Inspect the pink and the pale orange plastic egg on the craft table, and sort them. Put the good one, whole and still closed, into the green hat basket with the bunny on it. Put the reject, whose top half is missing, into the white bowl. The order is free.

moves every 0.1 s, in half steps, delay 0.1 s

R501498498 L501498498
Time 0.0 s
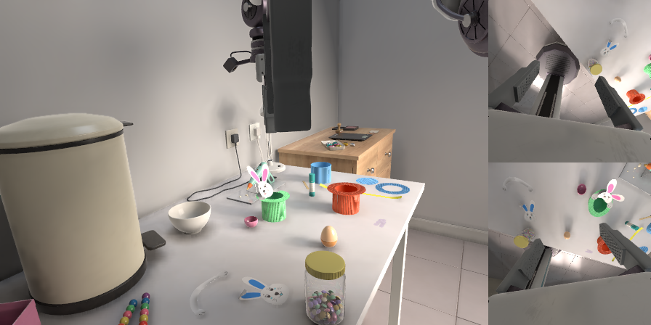C515 R513525412500600500503500600104e570434422 L508507313500600500503500600104e538406259

R501494498 L501494498
R501484498e497488501 L502486497e498488503
R504470498e497472501 L504472498e498474503
R504456498e497458501 L504458498e498460503
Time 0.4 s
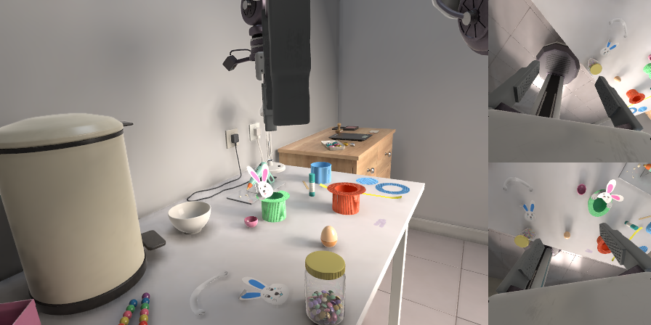C515 R512523412500600500503500600104e570433421 L508506313500600500503500600104e538406259

R504446498e499452497 L504446498e501454503
R501442498e498450496 L501442498e502452501
R501446498e497452498 L501446498e499454502
R502450497e497454498 L501450498e498456503
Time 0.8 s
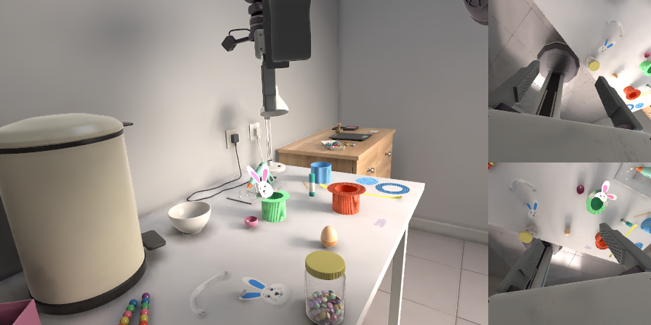C515 R513513412500600500503500600104e571424421 L508495313500600500503500600104e539397259

R504454498e496456500 L501456498e498458503
R504454498e497456501 L503456499e498458503
R503454499e497456501 L504456498e498458503
R501454498e496456500 L504454498e498458503
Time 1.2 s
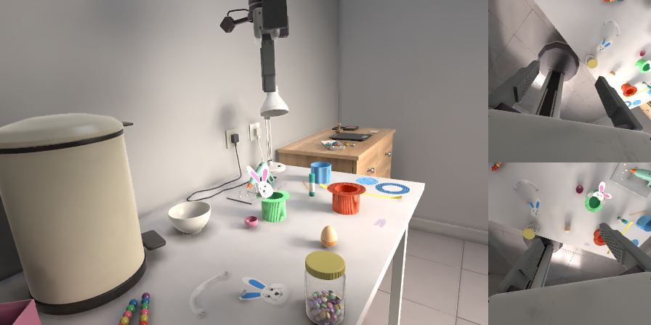C515 R513504412500600500503500600104e571415421 L508486313500600500503500600104e539388259

R502456497e496458500 L502456497e498458503
R502456497e496458500 L502456497e496458502
R502454497e497456501 L501456498e498458503
R503454499e496456500 L501456498e497458505
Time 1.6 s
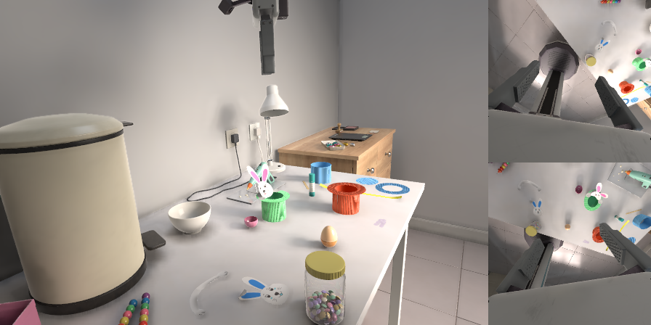C515 R513495412500600500503500600104e571406421 L508478313500600500503500600104e539379259

R503458499e495460501 L502460497e494460506
R503468499e493464505 L504468498e492462507
R502482497 L504482498e492476507
hold
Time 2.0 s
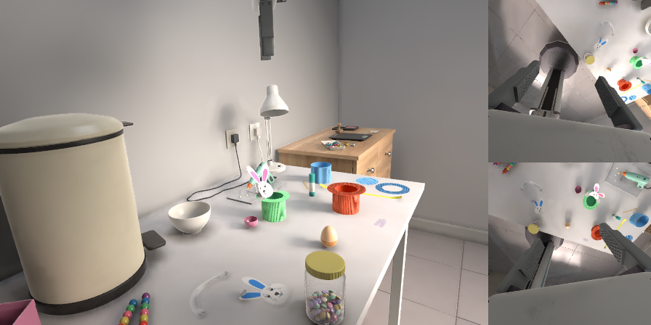C515 R513488412500600500503500600104e570398421 L508471313500600500503500600104e538371259

hold
hold
hold
hold
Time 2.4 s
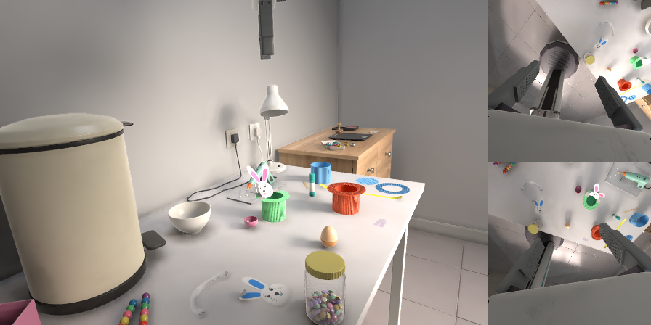C515 R513488412500600500503500600104e570397422 L508471313500600500503500600104e538369259

R510514499500502500460
R519534499502504501460
R532562500501508503460
R541580500501510503465
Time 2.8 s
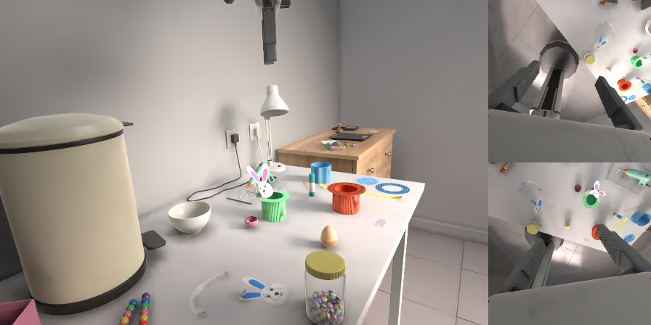C515 R515493412500600500505500600092e571399423 L508470313500600500503500600104e538369259

R548596497501514503500
R550604494501518503500
R547606490501520503500
R546608487502522504500
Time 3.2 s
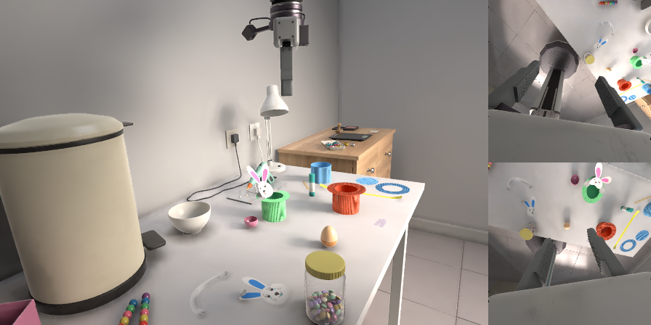C515 R524512412498600500516500599061e575413431 L508470313500600500503500600104e538369259

R546606485502522504500
R546608480501522505500
R542608478501522505500
R542608475501522505500
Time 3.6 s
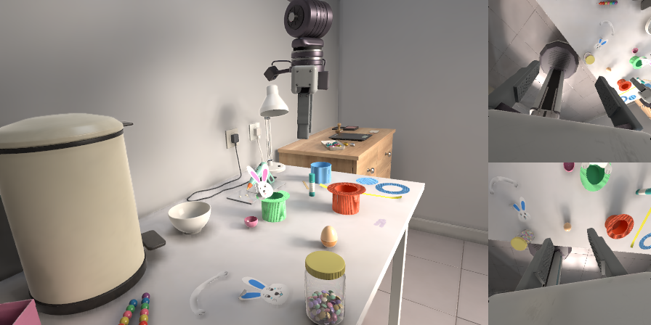C515 R532534409496600502530500595061e578430436 L508470313500600500503500600104e538369259

R539608472502520504500
R537606468502518504500
R533602466501516503500
R529590470501514503500
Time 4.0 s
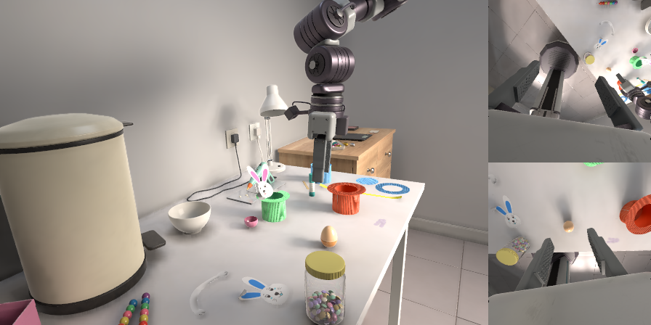C515 R539556404494600503543500590061e583455437 L508470313500600500503500600104e538369259

R522570473501510503500
R515546481502506501500
R509522489
R503508495
